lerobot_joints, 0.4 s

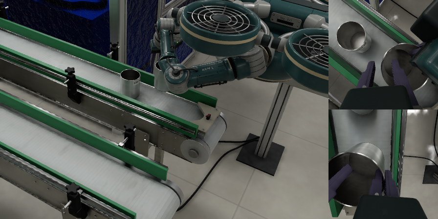R joints 84 -5 -82 60 -100 95 -110, 371 37 177, 0 0 -100, -8 -100 0, 4. L joints 65 35 -53 102 70 -93 8, 407 103 212, 25 -28 -93, -73 -68 0, 29. Torso joints 524. Camera -155 1210 1006, 32 -70 -64, -88 -47 8
{"right_j1.pos": 83.7, "right_j2.pos": -5.5, "right_j3.pos": -81.9, "right_j4.pos": 60.4, "right_j5.pos": -99.9, "right_j6.pos": 94.7, "right_j7.pos": -110.2, "right_grip.pos": 5, "left_j1.pos": 64.6, "left_j2.pos": 35.4, "left_j3.pos": -52.7, "left_j4.pos": 101.5, "left_j5.pos": 69.6, "left_j6.pos": -92.6, "left_j7.pos": 7.8, "left_grip.pos": 36, "t1.pos": 524.2}

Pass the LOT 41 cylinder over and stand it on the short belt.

{"right_j1.pos": 83.8, "right_j2.pos": -4.9, "right_j3.pos": -81.5, "right_j4.pos": 60.9, "right_j5.pos": -99.7, "right_j6.pos": 94.4, "right_j7.pos": -110.2, "right_grip.pos": 0, "left_j1.pos": 58.9, "left_j2.pos": 36.0, "left_j3.pos": -54.9, "left_j4.pos": 100.8, "left_j5.pos": 65.2, "left_j6.pos": -86.7, "left_j7.pos": 6.0, "left_grip.pos": 0, "t1.pos": 524.4}
